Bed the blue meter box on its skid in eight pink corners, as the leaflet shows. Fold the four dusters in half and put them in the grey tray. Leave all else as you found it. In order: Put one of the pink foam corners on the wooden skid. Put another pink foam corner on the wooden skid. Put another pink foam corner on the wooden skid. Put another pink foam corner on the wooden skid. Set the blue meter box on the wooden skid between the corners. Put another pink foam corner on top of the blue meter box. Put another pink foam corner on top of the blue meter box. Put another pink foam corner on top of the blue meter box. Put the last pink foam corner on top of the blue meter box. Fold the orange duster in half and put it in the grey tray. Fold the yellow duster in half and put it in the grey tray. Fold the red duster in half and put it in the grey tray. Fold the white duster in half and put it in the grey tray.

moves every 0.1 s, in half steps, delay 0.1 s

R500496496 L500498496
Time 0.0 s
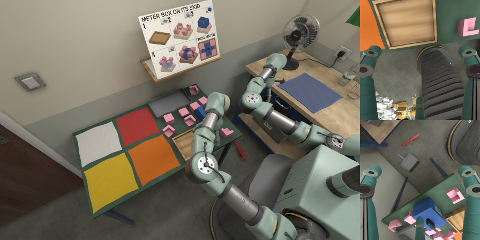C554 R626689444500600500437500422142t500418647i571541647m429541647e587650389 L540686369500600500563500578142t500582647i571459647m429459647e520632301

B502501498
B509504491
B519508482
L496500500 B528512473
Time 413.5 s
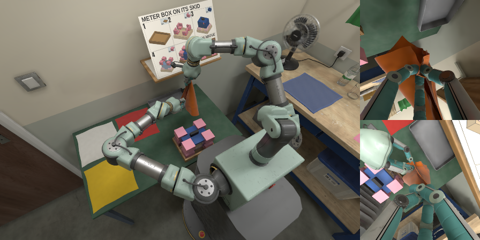C554 R512652427490598518558491581016t500511640i501486642m521506635e588595404 L503690426546554570416500555002t500508648i508494649m492495648e439650325

hold
hold
hold
hold
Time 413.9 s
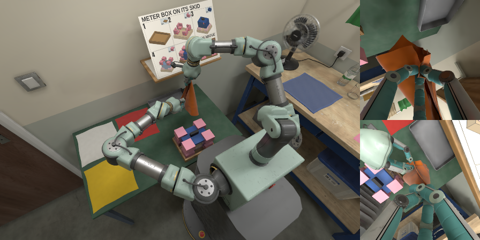C554 R512652427490598518558491581016t500511640i501486642m521506635e588595404 L503690426546554570416500555001t500507648i507494648m493495648e439650325

hold
hold
hold
hold
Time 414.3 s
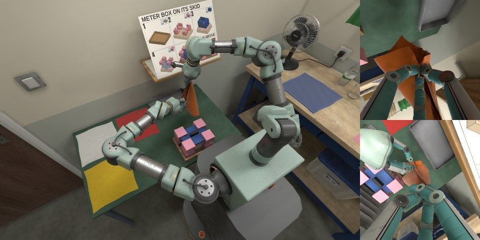C554 R512652427490598518558491581016t500511640i501486642m521506635e588595404 L503690426546554570416500555001t500507648i507494648m493495648e439650325

hold
hold
hold
hold
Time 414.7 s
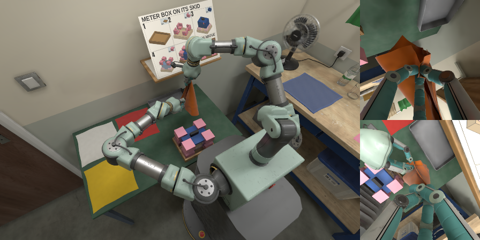C554 R512652427490598518558491581016t500511640i501486642m521506635e588595404 L503690426546554570416500555001t500507648i507494648m493495648e439650325

R505498498500498500500 L502498496
R505498498500496500500 L500496496500498500500
R504498500501492498500 L496494494
R504498500502486496500 L495492491499496502500
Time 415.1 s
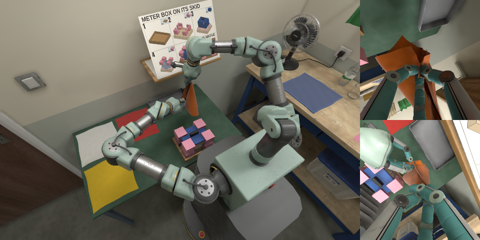C554 R512652427490598518557491582016t500511640i501486642m521506635e588595405 L503690425546554570416500555001t500507648i507494648m493495648e439650324

R504500500504480497500 L490492488499494502500
R506500501504474495500 L486490487498492504500
R506500501504472495500 L486490487498494504500
R506500501504472495500 L488488488498494504500
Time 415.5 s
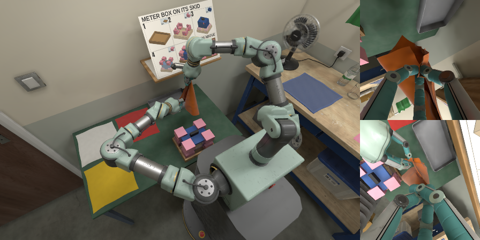C554 R512652428490598519545488588016t500511640i501486642m521506635e589596406 L500688424542555572414499551001t500507648i507494648m493495648e438649322

R507500499504472495500 L490492488498496504500
R507500499504472495500 L491490491499496506500e499482493
R506500501503470495500 L493492492499498506500
R506500501503470495500 L495492493499500506500
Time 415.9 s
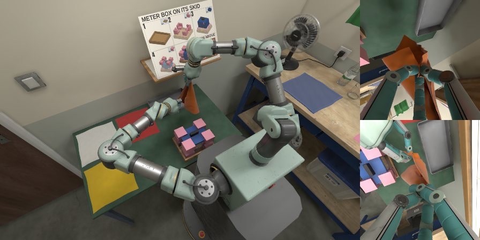C554 R513653428489597520529484595016t500511640i501486642m521506635e590598408 L497687422539557572413497549001t500507648i507494648m493495648e437646320

R508500502504472495500 L496494494501502507500
R506500501504472495500 L496494494501502507500
R507500499504472495500 L499494493500502509500
R507500499503472495500 L500494496500502509500
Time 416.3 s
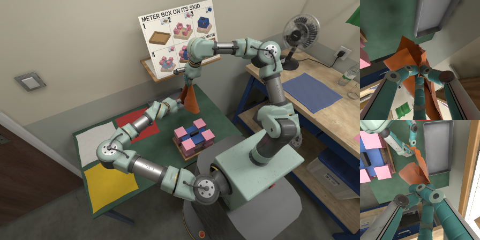C554 R514653428489597520510481598016t500511640i501486642m521506635e591600410 L496687421537559572413494550001t500507648i507494648m493495648e437645319

R506500501505472494500 L502494496502504510500
R506500501505472494500 L501494498502504510500
R506500501504472495500 L499494497502504510500
R507500499503470495500 L499494497503504508500
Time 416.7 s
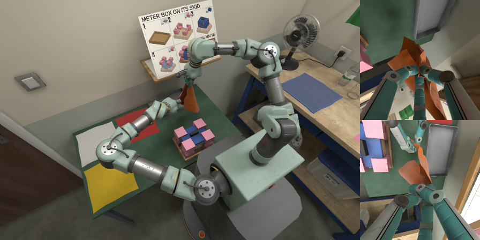C554 R514654428489597521492479597016t500511640i501486642m521506634e591601412 L495686420535560572415488552001t500507648i507494648m493494648e437643319

R506500501503470495500 L500494496503504508500
R506500501504472495500 L500494496503504508500
R506500501504472495500 L500494496502504510500
R507500499504472495500 L499494497502504510500
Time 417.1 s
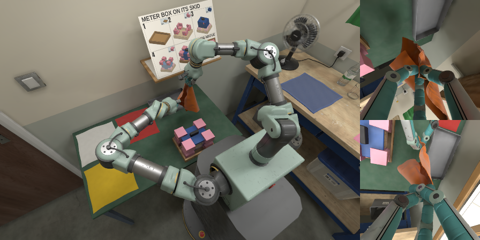C554 R515654429488597520474477594016t500511640i501486642m521506634e592603414 L495685420534561572417483553001t500507648i507494648m493494648e437642318

R507502499505472494500 L499494497500504509500
R506500501505472494500 L499496497500504509500
R508502502505472494500 L500494496500504509500
R508500502504472495500 L502494496502504510500
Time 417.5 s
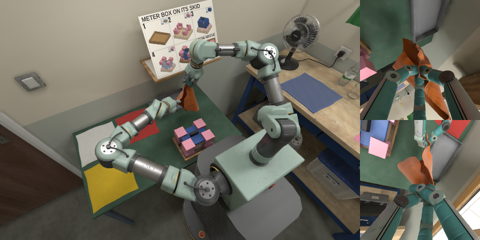C554 R515655429488597521457476587016t500511640i501486642m521506634e593605416 L494685420532562571420479555001t500507648i507494648m493494648e438640318

R507502499504472495500 L502494496503504508500
R506500501505472494500 L501494498503504508500
R506500501505472494500m504479488 L499494497502504510500
R508500502505472494500 L499494497502504510500
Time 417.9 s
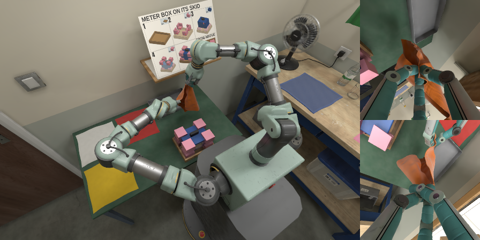C554 R516655429488597522441475577016t500511640i501485642m521506634e594607417 L493684419531563571422474557001t500507648i507494648m493494648e438639318

R509502500505472494500 L500496496502504510500
R509502500507472495500 L500496496500504509500
R508502502507472495500 L500494496500504509500
R506502501505472494500 L500494496502504510500
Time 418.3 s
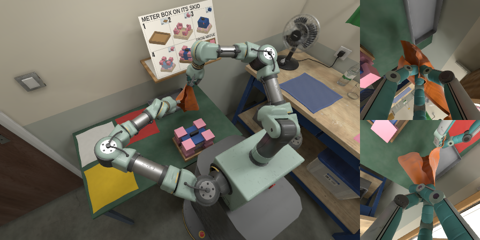C554 R517656430487596524428475564016t500511640i501485642m521506634e595609419 L493684419529564571425469559001t500507648i507494648m493494648e438637318

R506502501505472494500 L500494496503504508500
R506502501505472494500 L499494497503504508500
R508500502505472494500 L499494497503504508500
R507500499505472494500 L499494497502504510500
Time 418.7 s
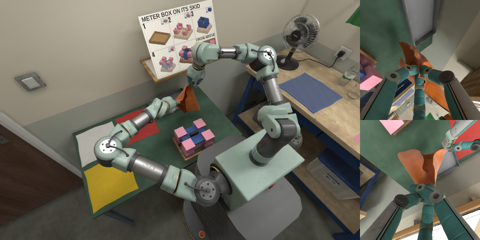C554 R518657430487596525417476550016t500511640i501485642m521506634e595611421 L492683418527565571429464560001t500507648i507494648m493494648e438636318

R507500499505472494500 L500494496502504510500
R509502500507472495500 L500494496500504509500
R508502502507472495500 L500496496500504509500
R508502502505472494500 L499496497500504509500
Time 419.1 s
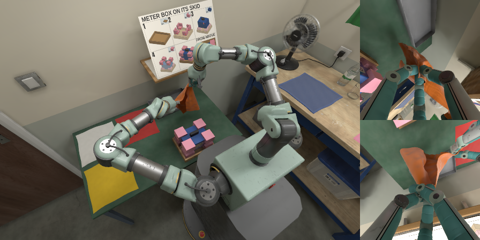C554 R519657431486596526408478533016t500511640i501485642m521506634e596613422 L491683418526566571432460562001t500507648i507494648m493494648e439635317

R506500501505472494500 L501494498502504510500
R506500501504474495500 L499494497503504508500
R506500501504476495500 L502494496503504508500
R506500501504480497500 L500496496
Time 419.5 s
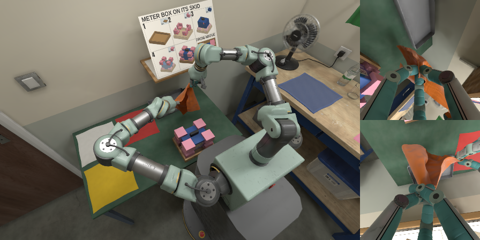C554 R519658431485595526403481516016t500511640i501485642m521506634e597616424 L491682418524567571436456563001t500507648i507494648m493494648e439634317

R504498500504486497500 L502496496500502504500
R504500500503490499500
hold
hold
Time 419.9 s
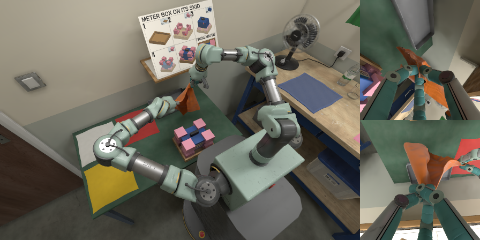C554 R520658432484595527402482507016t500511640i501485642m521506634e597617424 L490682417523567571438454564001t500507648i507494648m493494648e439633317

hold
hold
R504498497501496498500 L503496499501500503500e504494506
R504500497504492497500e491514505 Le504490506
R504500497504486495500 L503496499500498504500
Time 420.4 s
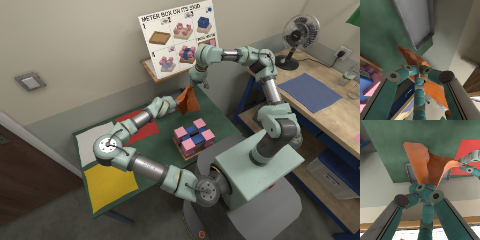C554 R520658432484595527402482506016t500511640i501485642m521506634e597617425 L490682417523567571439453564001t500507648i507494648m493494648e439632317

R503502499507482495500 L501496498499498506500
R504502500508478493500 L501494498500498509500
R504506500510476494500 L502494496500498509500
R504506500510474494500 L502494496500498509500
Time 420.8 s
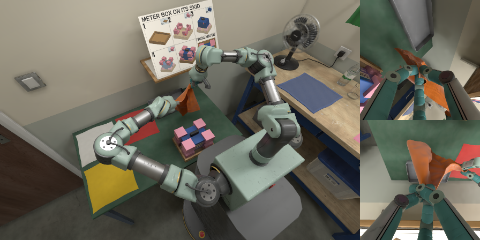C554 R520659432485594529401486493016t500511640i501485642m521506634e597619425 L490682417519568571440451563001t500507648i507494648m493494648e440630318

R504506500510474494500 L502494496500498509500
R504504500511474492500 L503496499500498509500
R504504500511474492500 L503496499500498509500
R504504500511474492500 L501496498500498509500
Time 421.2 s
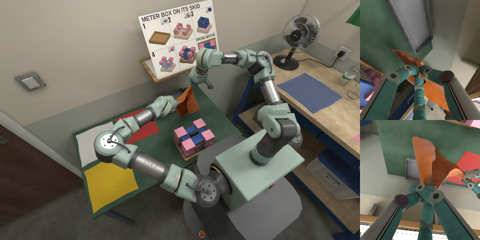C554 R520661432484593533403492477016t500511640i501485642m522506634e597622426 L490681417515569571442448562001t500507648i507494648m493494648e441628319

R504506500508476493500 L502494496500498509500
R504506500509476491500 L502494496500498509500
R504504500511474492500 L502494496500498509500
R504504500511474492500 L501494498498498508500
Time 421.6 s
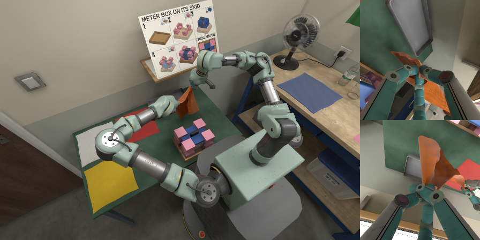C554 R521662432484592535408498461016t500511640i501485642m522506634e597624427 L489681417510569571444445562001t500507648i507494648m493494648e442626320

R504506500510474494500 L501496498498498508500
R504506500510474494500 L503496499500498509500
R504504502510474494500e497530510 L502496496500498509500
R504504500511474492500 L502494496499498511500
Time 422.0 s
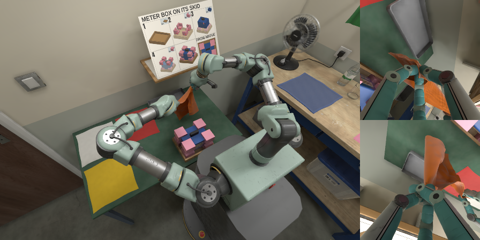C554 R521663433481591538416505447016t500511640i501485642m522506634e597627429 L489680417505570571446442561001t500507648i507494648m493494648e444624321

R504504500511474492500 L501494498500498509500
R504506500511474492500 L501494498500498509500
R504506500508474493500 L501494498500498509500
R504506500508474493500 L502494496500498509500
